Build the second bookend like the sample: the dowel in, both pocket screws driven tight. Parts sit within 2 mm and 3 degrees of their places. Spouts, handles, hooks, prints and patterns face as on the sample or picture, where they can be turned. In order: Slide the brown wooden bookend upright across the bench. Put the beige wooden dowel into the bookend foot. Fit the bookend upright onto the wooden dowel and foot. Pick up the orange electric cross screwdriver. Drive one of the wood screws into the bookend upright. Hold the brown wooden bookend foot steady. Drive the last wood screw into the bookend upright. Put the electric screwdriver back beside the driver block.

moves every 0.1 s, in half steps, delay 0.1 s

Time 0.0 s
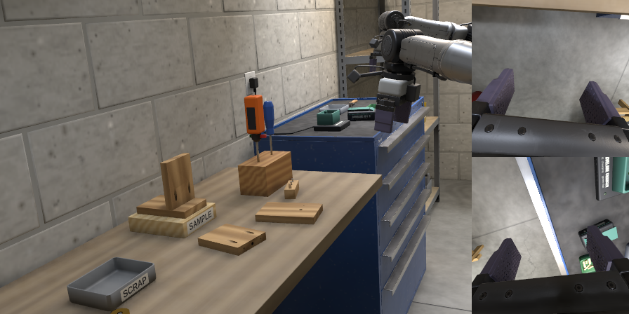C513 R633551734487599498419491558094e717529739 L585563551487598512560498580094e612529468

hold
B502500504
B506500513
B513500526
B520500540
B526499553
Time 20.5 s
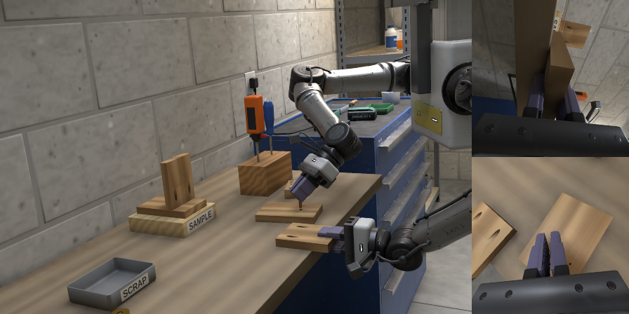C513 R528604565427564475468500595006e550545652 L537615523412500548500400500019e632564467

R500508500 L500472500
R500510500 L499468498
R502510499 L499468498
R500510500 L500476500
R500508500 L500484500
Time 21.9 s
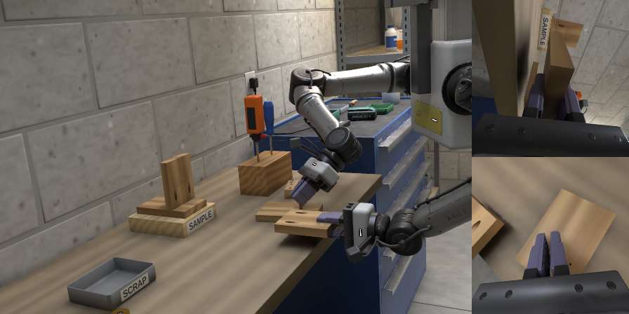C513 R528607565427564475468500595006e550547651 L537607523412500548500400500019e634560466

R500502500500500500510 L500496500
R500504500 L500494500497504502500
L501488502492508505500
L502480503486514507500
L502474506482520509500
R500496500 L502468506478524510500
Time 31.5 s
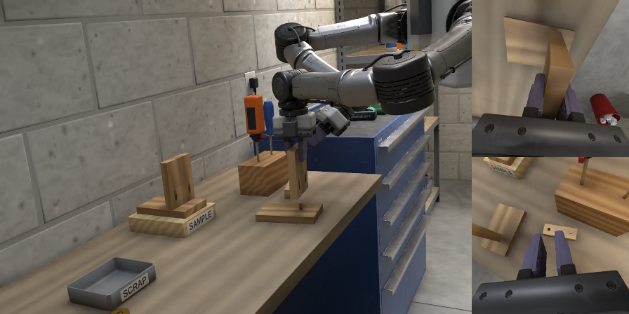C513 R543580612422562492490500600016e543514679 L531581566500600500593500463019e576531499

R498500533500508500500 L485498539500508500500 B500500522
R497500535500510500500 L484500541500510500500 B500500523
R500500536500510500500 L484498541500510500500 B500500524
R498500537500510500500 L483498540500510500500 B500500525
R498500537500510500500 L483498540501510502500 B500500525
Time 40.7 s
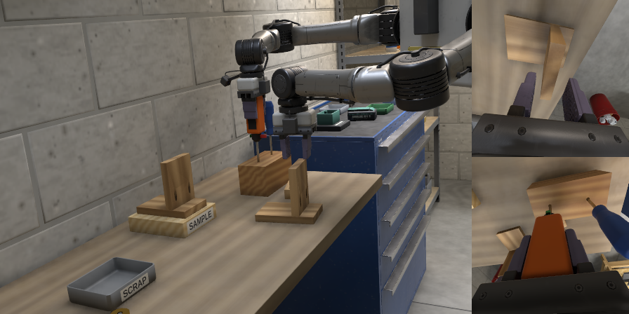C513 R509562628499600500548500588042e536509704 L531579565500600500593500463040e586532505

R500466500502500499500 L527504494531484499500
R500450500 L536502496543478500500
R500438500 L548504493556470502500
R501430502 L554504491565464501500
R502428499 L553506489568462498500
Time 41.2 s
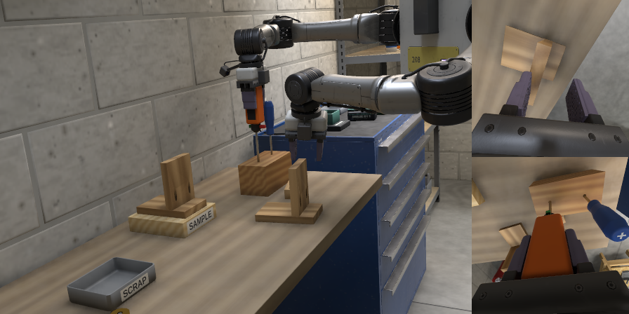C513 R509551628499600501548500588042e536504705 L540580564496594535598510484060e604542491

R502430499 L545508492568462498500
R512440497 L533518495566460502500
R524450494e503468498 L519528497563456502500
R542470487 L506538498555452504500
R556486483499500498500 L494544499548446507500
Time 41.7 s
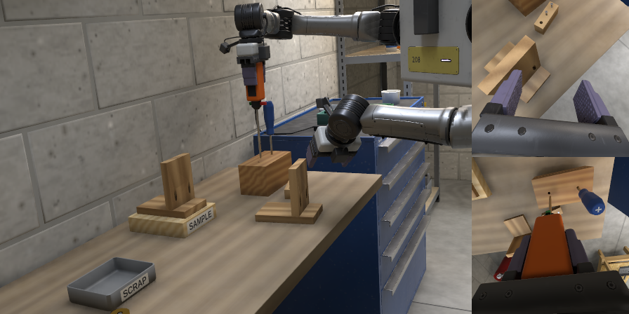C513 R512537627499600501548500587042e537498704 L548583563478564573597510521074e626554483

R563506483 L489544498535440510500
R563520483499502498500 L487542494527438511500
R553530487499502498500 L484536498520444513500e558566538
R540534488 L484532501518448512500e567600573
R529538493 L479534504514450510500
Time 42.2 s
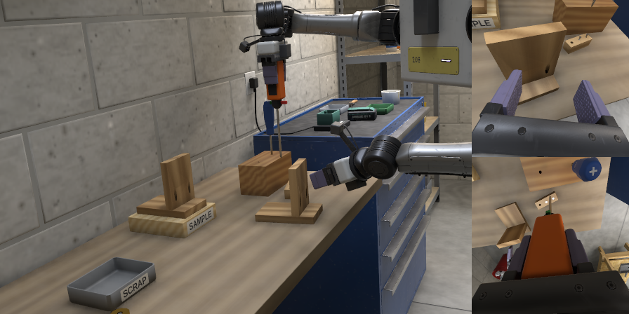C513 R527540622500600500549500587042e536498704 L546594561433536565571504570074e647573491

R523542495 L473538503511454510500
R516540495 L469540504508460509500
R509536496 L468538506506466506500
R506526498 L474530508505474504500
R504518499 L480520506502482503500
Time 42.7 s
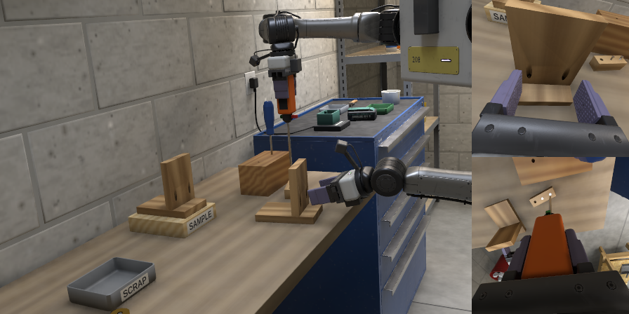C513 R532550621501600500549500587042e536503703 L539603563412526541542500591074e657594519

R502510499 L489512502501490502500
L496506501
hold
hold
L498500501
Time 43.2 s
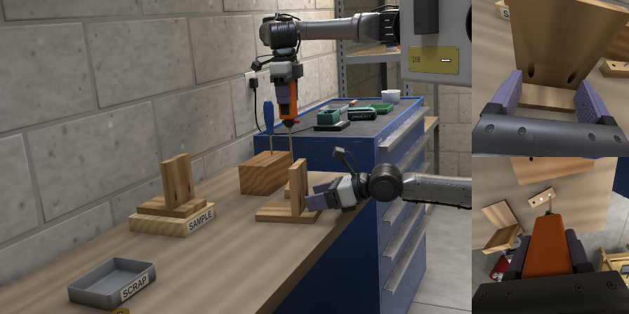C513 R532553621501600500549500587042e536504703 L537606563410525536537500593074e658597524

hold
R497498499
R496496498 L498498501
hold
L497498499
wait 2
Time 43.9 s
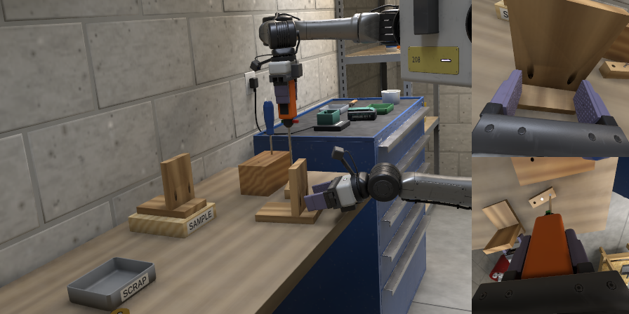C513 R532552621500600500549500587042e535504703 L537605564410525536537500593074e657597525

R498500501
R498502501
R498504501
R500506500
R500508500
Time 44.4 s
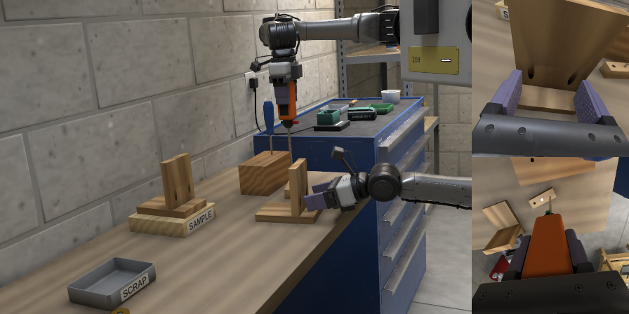C513 R532553621500600500549500587042e536504703 L537605563410525536537500593074e657597524

R500510500500498500500
R500508500
R501508502
hold
hold
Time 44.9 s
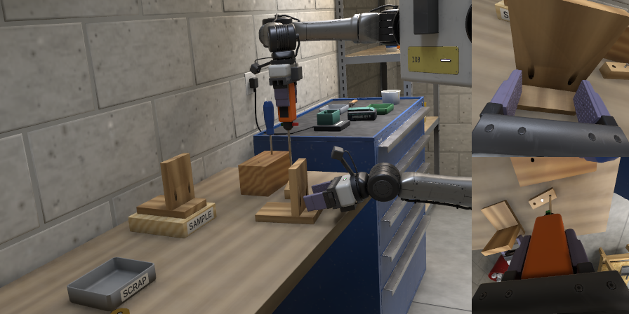C513 R532554621500600500548500588042e536505703 L537605563410525536537500593074e657597524

R503508501
L500500500
hold
R500500500
R500492500
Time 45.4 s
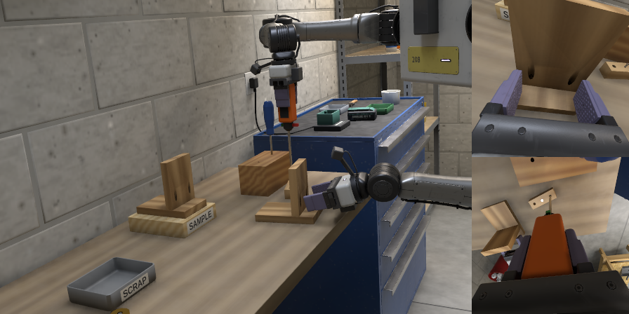C513 R532555621500600500548500588042e536505703 L537606563410525536537500593074e657597524

R500482500
R499468498
R497460499
R497458499
R500462500
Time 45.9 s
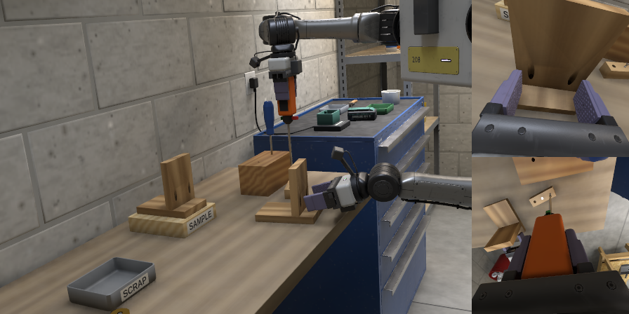C513 R532549621501600500548500587042e536503703 L537605563410525536537500593074e657597524

R500472500
R500480500
hold
R500494500
hold
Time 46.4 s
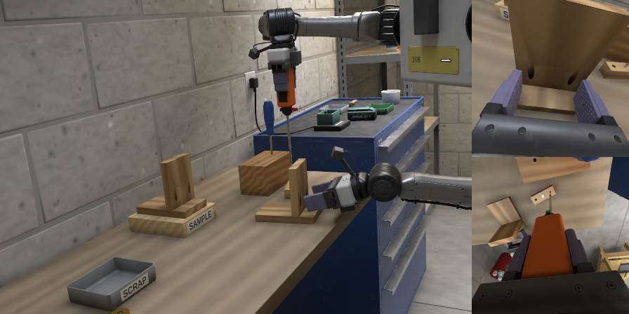C513 R532544621500600500548500587042e536500703 L537606563410525536537500593074e657597524

hold
R505496490501500502500 L501504502e503504512
R512492478501500504500 L501508502e505506516
R521486460502500506500e489478457 L501512502e504506514
R530480444503500508500 L500512500e503504508
R540474426504500509500 L498512501e501502504
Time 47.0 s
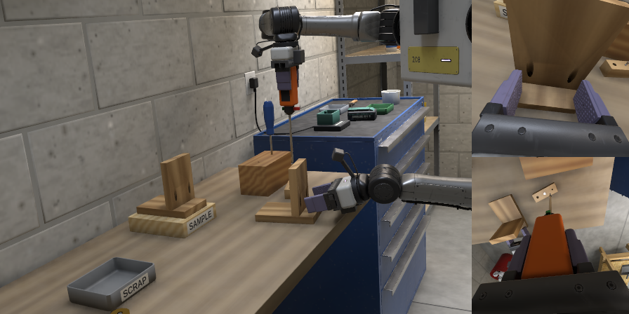C513 R534542617498600501549500587042e535498698 L537607564410525536537500593074e658598527

R547472414505500511500 L500512500
R549470411505500511500 L500510500
R549470411503500512500 L502512499
R549470411503500512500 L501518502
R549470411504500514500 L503522501
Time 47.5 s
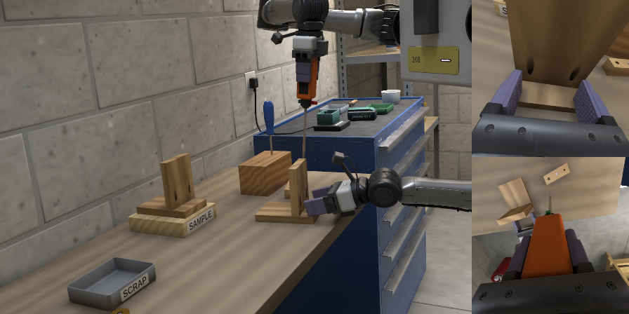C513 R545536596489599505549502587042e532490674 L537609564410523536537500593074e658598527

R547472412505500511500 L504524499
R544474414505500511500 L507526500
R531480415504500509500 L507528503
R515484416503500508500 L507530503
R495492420
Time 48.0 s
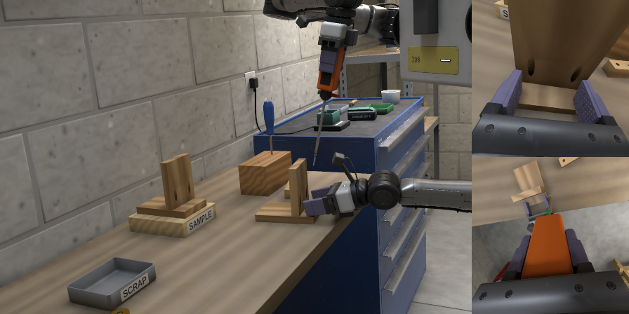C513 R556529573478597509548503587042e537482646 L536609564409521536536500593074e657598526

R482498421
R474508431
R472516442498500501500
R472526461
R476536478
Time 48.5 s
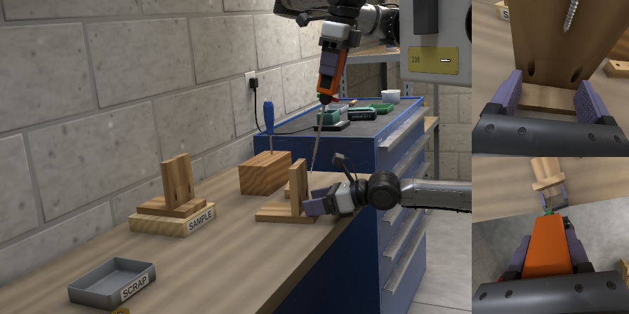C513 R551530553476597509549503587042e544485628 L536609564409521536536500593074e657598526

R481540493
R487538502
R492530505
R496520505
R499508503
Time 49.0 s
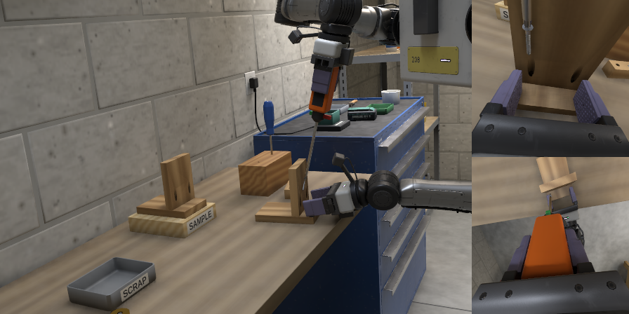C513 R547539552476597509549504587042e542490628 L536609564409521536536500593074e657598526

hold
hold
hold
hold
hold
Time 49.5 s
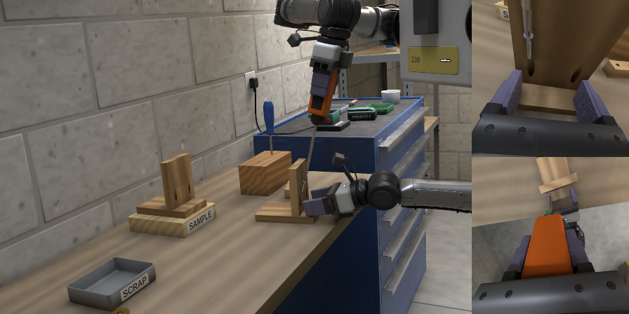C513 R546540552476597509548504587042e542490628 L536609564409521536536500593074e657598526

R506500501
hold
hold
R504500502
hold
hold
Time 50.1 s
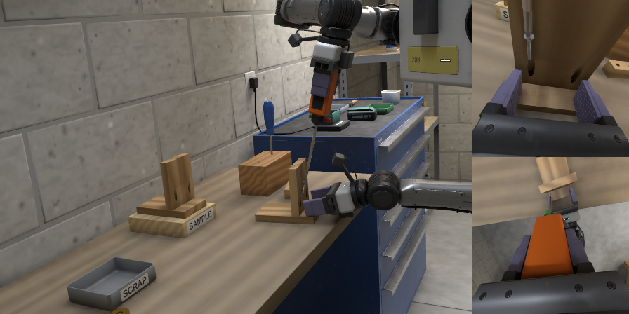C513 R547540552476597509548504587042e542490628 L536609564409521536536500593074e657598526

R501502502
R501506502
R499512503503500501500
R499518503
R497524502
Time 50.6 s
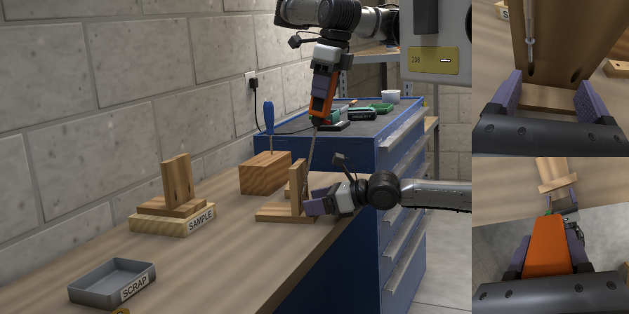C513 R546542552476597510548503587042e542491628 L536609564409521536536500593074e657598526

R495528503
R493530504
R496530505
R496528505
R496526505
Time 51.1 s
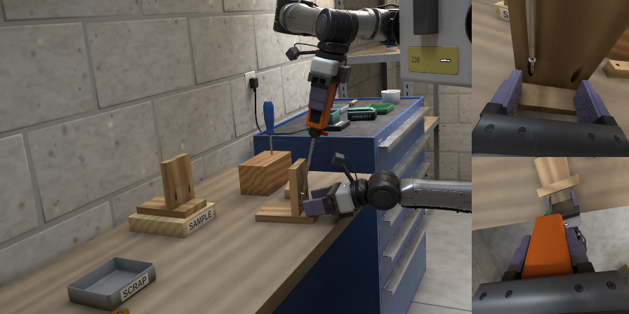C513 R545549553476597510548503587042e541496628 L536609564409521536536500593074e657598526

R498524504
R499520503
R499518503
R499516503
R499516503
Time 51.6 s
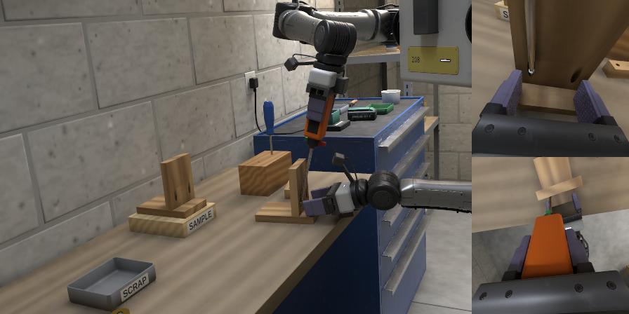C513 R543554553476596510548503587042e541498628 L536609564409521536536500593074e657597526

R499520506
R497522507
R497524507
hold
R500526507
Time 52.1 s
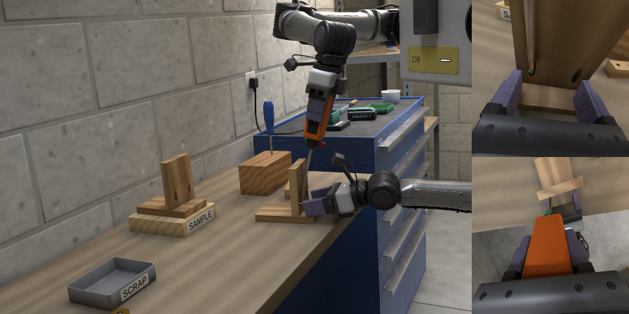C513 R543554553476596510548503588042e541498628 L536609563409521536536500593074e657597526

R498526508
R498526508
R498528508
hold
R497528507
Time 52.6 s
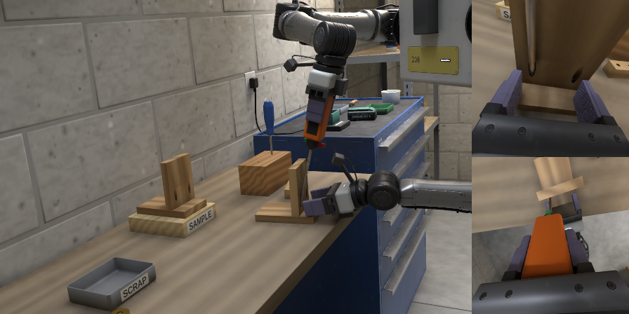C513 R543555553475596510548503588042e541498628 L536609563409521536536500593074e657598526

R497528507
R498530508
R498530508
hold
R497530509
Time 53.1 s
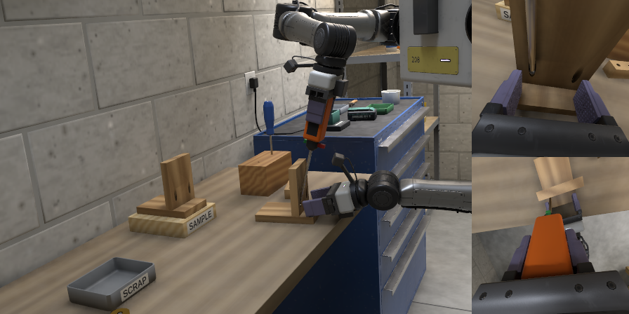C513 R543555553475596510548503588042e541499628 L536609563409521536536500593074e657598526

R497532509
hold
R495532508
hold
R497534509
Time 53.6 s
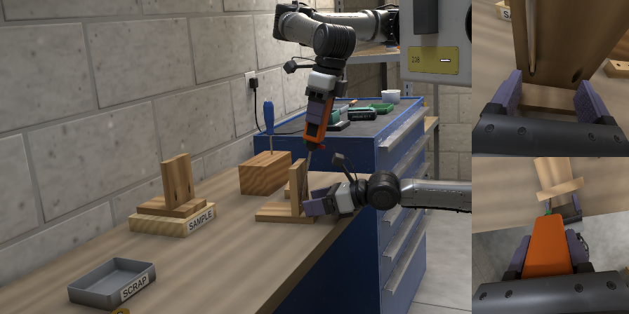C513 R543556553476596510548503588042e541499628 L536609563409521536536500593074e657598526

L510530505
R497534509
R497534509
R497536509
R497536509
